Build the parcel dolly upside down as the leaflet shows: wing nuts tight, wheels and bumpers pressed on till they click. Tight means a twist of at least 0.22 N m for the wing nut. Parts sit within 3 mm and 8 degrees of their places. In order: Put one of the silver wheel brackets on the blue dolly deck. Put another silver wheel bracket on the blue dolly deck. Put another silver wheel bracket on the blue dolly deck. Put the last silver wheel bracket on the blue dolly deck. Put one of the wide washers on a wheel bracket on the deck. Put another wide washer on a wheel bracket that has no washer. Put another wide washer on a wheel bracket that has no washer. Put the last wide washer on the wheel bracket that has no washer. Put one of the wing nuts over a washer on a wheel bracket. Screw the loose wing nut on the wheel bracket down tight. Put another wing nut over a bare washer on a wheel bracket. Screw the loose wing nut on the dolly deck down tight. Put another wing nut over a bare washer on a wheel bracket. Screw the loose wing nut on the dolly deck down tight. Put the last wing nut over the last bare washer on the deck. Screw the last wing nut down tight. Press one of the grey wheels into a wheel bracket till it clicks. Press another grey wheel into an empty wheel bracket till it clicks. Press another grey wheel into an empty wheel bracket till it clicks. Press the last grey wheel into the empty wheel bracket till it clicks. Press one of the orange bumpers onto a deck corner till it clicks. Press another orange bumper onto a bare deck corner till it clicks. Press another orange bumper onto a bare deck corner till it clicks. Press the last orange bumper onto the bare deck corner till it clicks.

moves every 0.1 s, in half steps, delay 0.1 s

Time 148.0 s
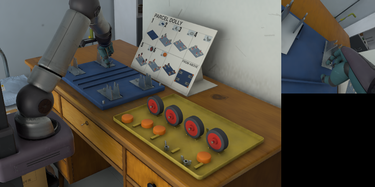C526 R458653646525597508468500595021t515520624i516566624m507543574r490540566l479539560e453561538

R521500535500506500500i500506501
R533498523i500508501
R529498512i499509501
Ri498508501
Ri498505500
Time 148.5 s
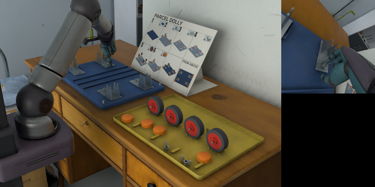C526 R461653652525597507471500596024t515520624i516574625m507543574r490540566l479539560e453564543

R502498498500502500500
Ri499501500
Ri499499500
hold
Rt500504500i500501500
R498498498500502500500i501500500
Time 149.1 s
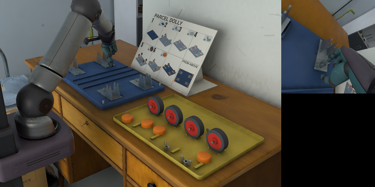C526 R462653652525597507472500596026t515520624i514578625m507543574r490540566l479539560e453565543

R496498499500506500500
R494500501500508500500t499503500
R494500501500508502500
R494500501500508502500t500502500
R494498503500510502500t500502500
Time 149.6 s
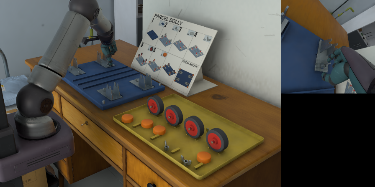C526 R461654653524597506475500597021t515525624i515578625m507543574r490540566l479539560e451564544

R492498503500510500500t500502500
R492498503502512502500t500500501
R496498501501522504500t500502500i500495500l500500499
R498498500501534506500l500499500
R500496500499544508500i500488500
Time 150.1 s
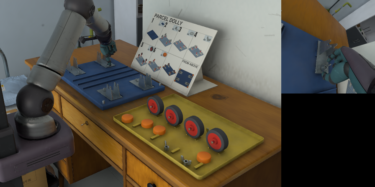C526 R460654653523597504485500599017t515527624i515575625m507543574r490540566l479539559e447563546

R500496500501550508500t500505499i500496499l500500499
R500496500501552508500t501511498i501492498m500500497r500500498l500501498
R502496500501554508500i501493498r500500497l501500497
R502494500503554508500t502506498i500495499m500500497r500500497l501501497
R502496500503554508500t502507498i500496499m500500497r500500497
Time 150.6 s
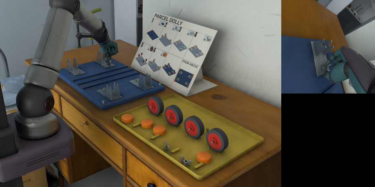C526 R460654653517599497519500598006t514534623i516566624m507543571r490540563l479539557e434561550

R500496500505554509500t502504499i499500500m500500497r500500497l500500498
R500496498505554509500m500500497r500501497l500500498
R500496498505554507500t502505499i500499500
R502496498505552507500
R502496498505552507500m500500501r500501500
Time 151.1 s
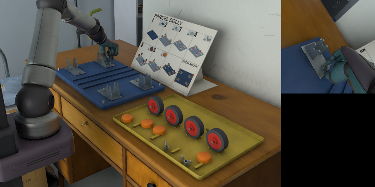C526 R460654653509599495553500585006t514534623i516566624m507544567r490541559l479540554e422563554

R502496498507552507500t502505499r500501501l500500501
R502496498507554505500
R500496498507554505500i500498500
R500498498507554505500
R500498498507554505500
